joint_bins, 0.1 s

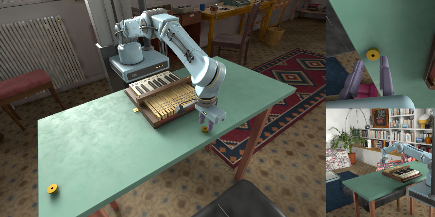R joints 2 69 0 43 -23 81 -114, 767 -26 43, 0 0 -100, -100 2 0, 32. Torso joints 520. Base. Camera 1089 -361 479, -68 37 -63, 53 85 -8

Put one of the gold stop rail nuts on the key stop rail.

128 129 128 129 129 125 129 113 128 128 128 128
